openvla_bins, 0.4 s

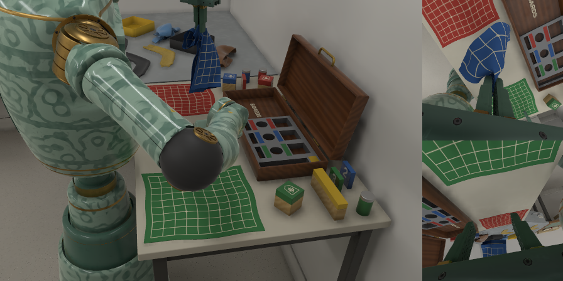R -2 -7 1037, -18 20 96, -98 8 -20, 57. L -33 -342 1171, -1 83 56, 87 28 -40, 4. Base. Camera 1537, 1 -83 -56

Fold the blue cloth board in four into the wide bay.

128 103 158 171 123 135 143 130 125 120 129 92 104 14 128 128 128
